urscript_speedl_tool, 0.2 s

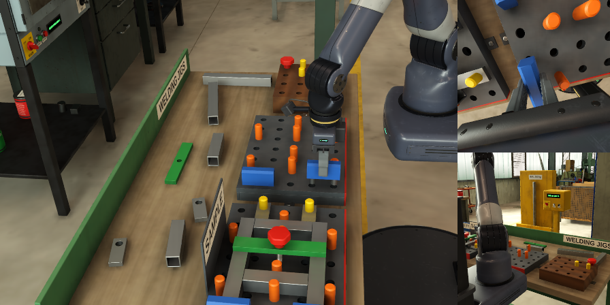R 168 752 1089, 0 100 1, 17 -1 99, 24. Base. Camera 842, -3 54 84, 100 6 0

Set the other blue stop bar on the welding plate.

speedl(in_tool([0.003, -0.005, 0.047, -0.01, -0.06, 0.00]), a=5)
rq_move(223)
set_base([0.000, 0.000, 0.00])
